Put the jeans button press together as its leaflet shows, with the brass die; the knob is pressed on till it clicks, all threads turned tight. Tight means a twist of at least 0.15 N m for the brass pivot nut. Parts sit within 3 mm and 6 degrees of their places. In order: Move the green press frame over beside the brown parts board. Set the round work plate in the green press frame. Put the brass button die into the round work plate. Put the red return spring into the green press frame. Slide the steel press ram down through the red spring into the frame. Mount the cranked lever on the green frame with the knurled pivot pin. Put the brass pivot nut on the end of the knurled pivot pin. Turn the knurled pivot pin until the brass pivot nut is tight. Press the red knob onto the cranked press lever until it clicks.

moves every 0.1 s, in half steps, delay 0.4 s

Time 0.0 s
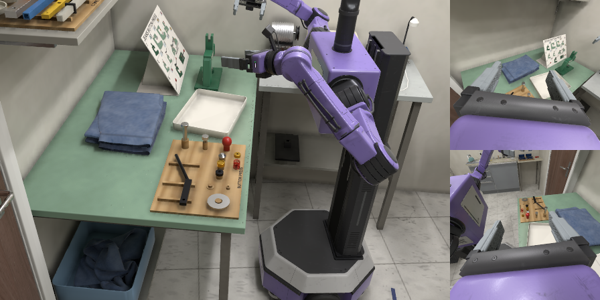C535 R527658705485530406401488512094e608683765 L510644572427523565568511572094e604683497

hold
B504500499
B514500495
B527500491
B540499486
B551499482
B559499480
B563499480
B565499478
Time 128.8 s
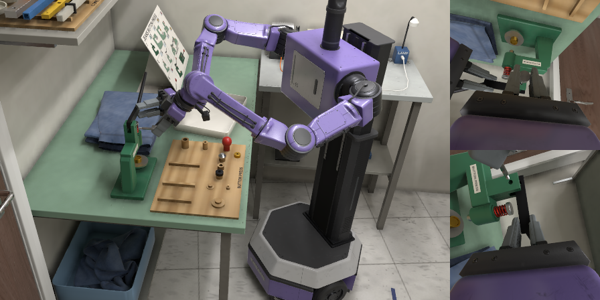C535 R433700586413500451499400503022e494667689 L451705564439579506491500400022e558695538

hold
hold
R502500501
hold
hold
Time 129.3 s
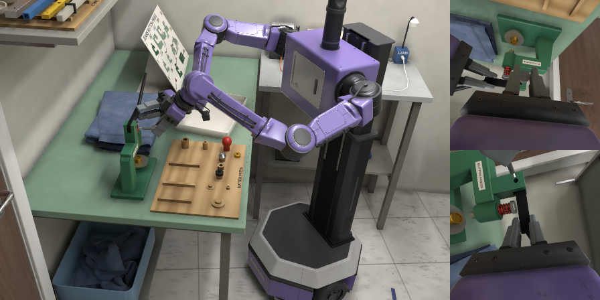C535 R433702586413501451499400500022e494668688 L451705564439579506491500400022e558695538

hold
hold
L493498503502498501500
L488498504
R501496498 L488498504
L493498503500498500500
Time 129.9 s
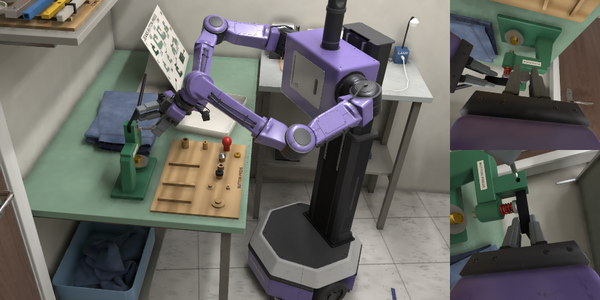C535 R433703586413501451498400500022e494668688 L451705564439579506491500400022e558695538

hold
hold
hold
R502498501 L499498502
L494498501
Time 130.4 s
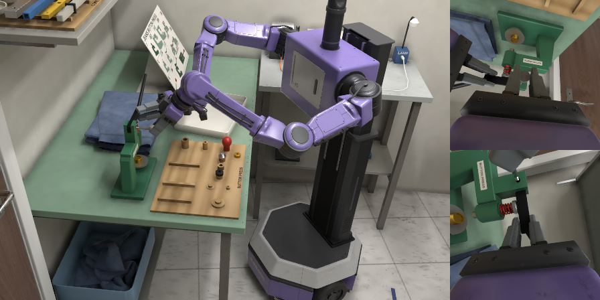C535 R433703586413501451498400500022e494668688 L449705564439579505492501400022e557694539

L491498503
L489498502
L488498504
L487500501
L487500501
L487498501
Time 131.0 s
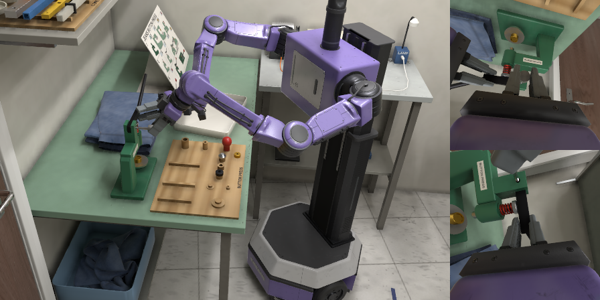C535 R433703586413501451498400500022e494668688 L447705565439579505492501400022e556693541

L489498502
L487498501
L489498502
L489498502
L488498504
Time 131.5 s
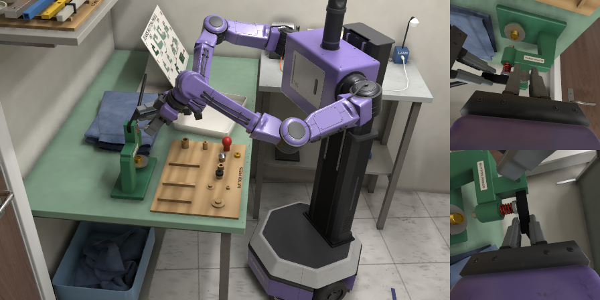C535 R433703586413501451498400500022e494668688 L444705565439579505492501400022e554692543

L486500503
L486500503
L489498502
L489498502
L489498502
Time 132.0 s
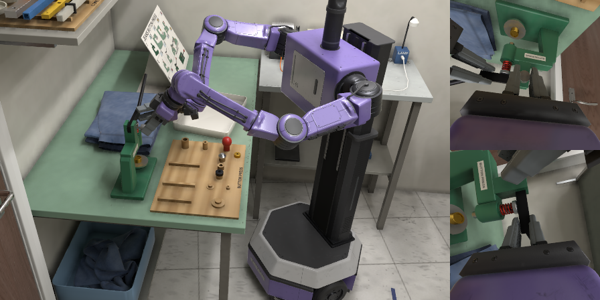C535 R433703586413501451498400500022e494668688 L441705565439579505492501400022e552690546

L486498503
L486500503
hold
L496500502
L502498501
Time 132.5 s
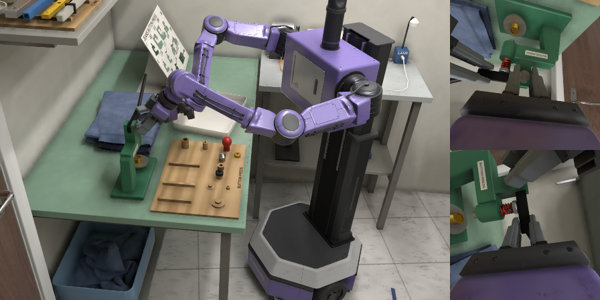C535 R433703586413501451498400500022e494668688 L438705565439579505492501400022e551688549

R500498500
hold
hold
hold
hold
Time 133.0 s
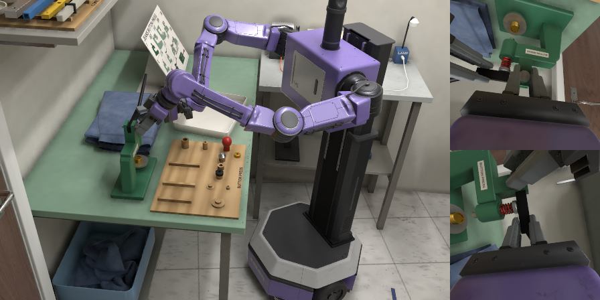C535 R433703586413501451498400500022e494668688 L438705565439579505493500400022e550688550

R502498501500500500511 L502500501500500500512
hold
hold
R500502500
hold
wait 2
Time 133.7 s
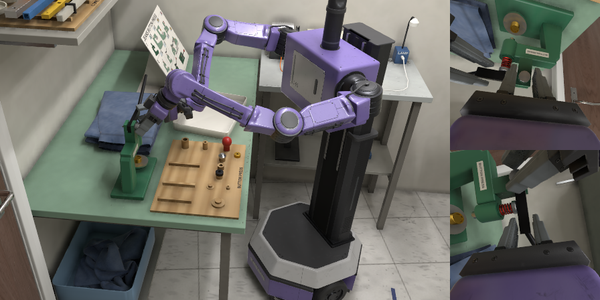C535 R433702586413501451498400500033e494668688 L438705566439579505493500400034e550688550

L500498500
hold
hold
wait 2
R500500500
hold
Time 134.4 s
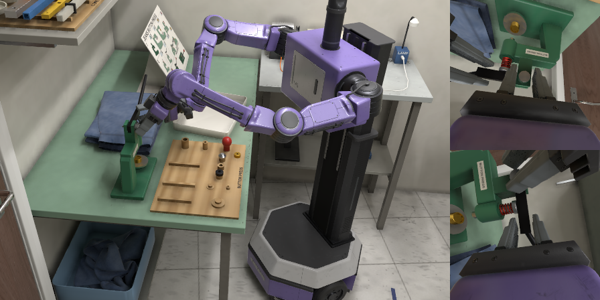C535 R433703586413501451498400500033e494668688 L438705565439579505493501400034e550688550

hold
R516500508 L513486499
R534500518 L524470497
R551498528 L535456495500502500500
R556494531498502499500 L539450492498506499500
R550488534492504494500 L536452486495510497500
R539482536487506491500 L531458480493514496500
R527484535486506488500 L526474479496514492500
R519486532488506489500 L521486483498512492500
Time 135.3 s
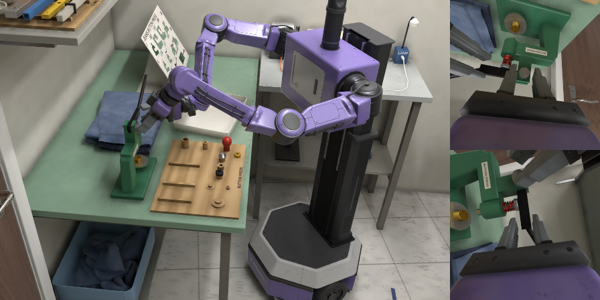C535 R439703589413501451498400500033e494666692 L442700565439579505492500400034e552687545

R509490523 L515496488
R505496511
R501498503498500499500
R500500500
hold
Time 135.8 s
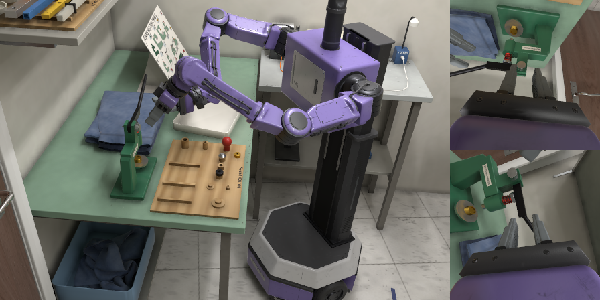C535 R446700596411504454492401509033e495664699 L448693561443582508483498401034e554683541

hold
hold
L498500499
hold
hold
L500500500
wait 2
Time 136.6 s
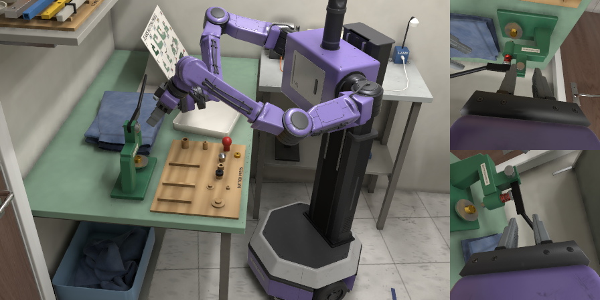C535 R446700597411504454491401510033e495664699 L448693561443582508483498402034e554683541

R500496500 L500496500
R500486500e499490502 L500486500e498484503
R500468500e499472502 L500468500e498468503
R502452501e500454500 L502452501e499450502
R502438501e502444501 L502438501e499440502
R502434501e502442501 L502434501e498436503
R500436500e502442501 L500436500e498438503
R500446500e500446500 L500446500e499444502
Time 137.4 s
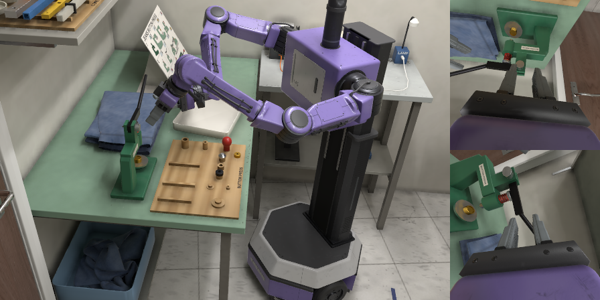C535 R446696597411504454491401510033e495660699 L448690561443582508483498402034e554679541

R500446500e501446498 L500446500e499444502
R500450500e499450497 L500452500e499450502
R500450500e499450497 L500450500e499448502
R500452500e499450497 L500454500e500450500
R500460500e498454496 L500460500e501456498
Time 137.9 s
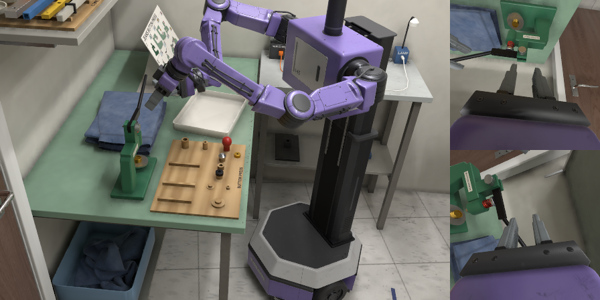C535 R446683597411504454491401510033e495647700 L448677561444582508483498402034e554666542

L501476498
hold
R500500500
hold
hold
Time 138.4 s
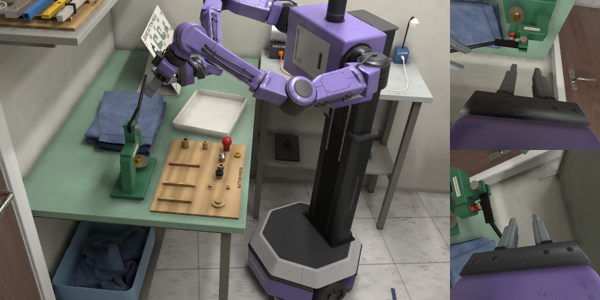C535 R446673597411504454491401510033e495637699 L448667561443582508483498402034e554656541

hold
R517504497495502497505
R533512494491506492500
R551522486483508486500
R556532482478512483500
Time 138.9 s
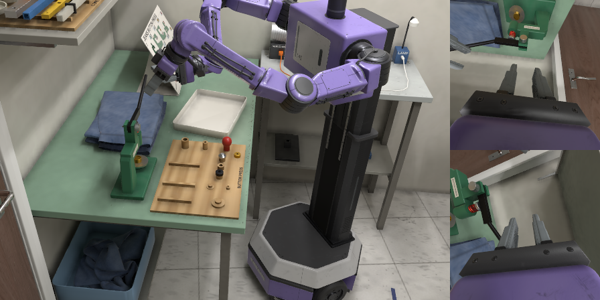C535 R446672597411504454491401510033e495637699 L448666561443582509483498402034e554656541

R553548475473512479500
R541562472472514477500
R521580469473514472500
R505596467474514470500
R499602473475514469500
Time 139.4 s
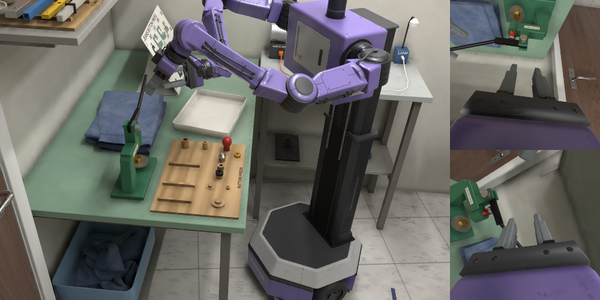C535 R456678595409508459482404523038e494639693 L448666561443582508483498402034e554656541

R503600478475514469500
R513590487478514468500
R525580495480512469500e502554489
R540568501480512469500e503548495
R553562507479512471500
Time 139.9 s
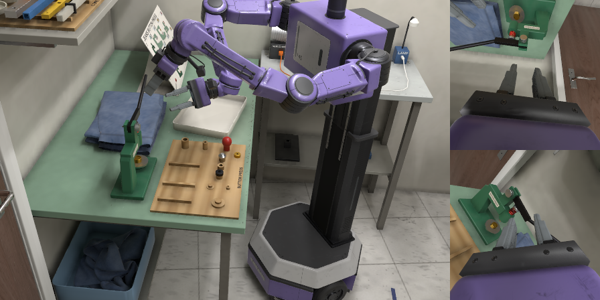C535 R458698588408521466465417543038e494651681 L448666561443582508483498402034e554656541

R570556511477514470500
R584552516474516470500
R597546520472516469500
R605542523472516469500
R612536523472516469500
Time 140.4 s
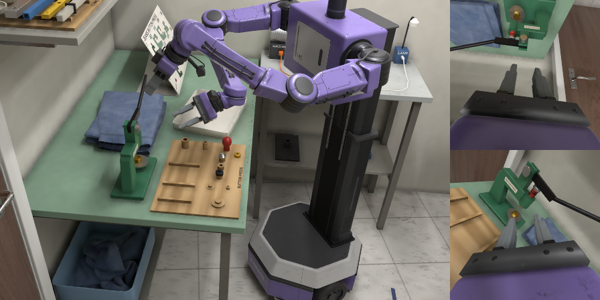C535 R467713589412537470453435560038e494661679 L448666561443582508483498402034e554656541

R619532525471516471500
R623530525471516471500e511538488
R625530526471516471500e513540485
R621532524470516473500
R615532522472516474500
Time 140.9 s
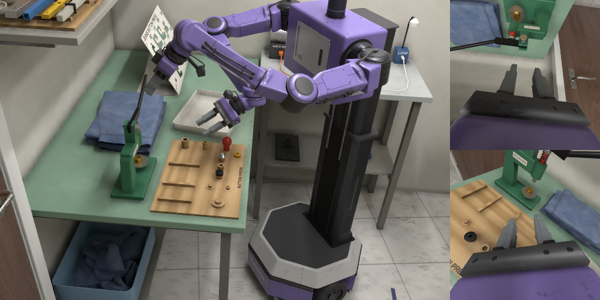C535 R490722594419551471449461576038e495667678 L448666561443582509483498402034e554656541

R600536517474514478500
R580538513477512480500
R552542506483508486500
R526538501490506490500
R508528498494502494500
